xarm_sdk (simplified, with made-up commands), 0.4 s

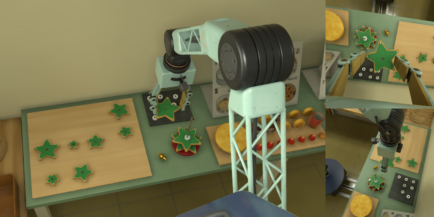R 763 40 228, 1 1 -100, 1 100 1, 97. Base. Camera -92 374 1424, 57 -21 -80, -24 -97 8
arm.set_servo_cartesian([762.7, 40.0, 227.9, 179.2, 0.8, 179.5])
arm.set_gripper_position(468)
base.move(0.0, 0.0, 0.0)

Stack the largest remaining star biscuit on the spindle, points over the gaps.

arm.set_servo_cartesian([721.3, -41.8, 227.9, 180.0, 0.0, 180.0])
arm.set_gripper_position(451)
base.move(-0.1, 0.0, 0.0)
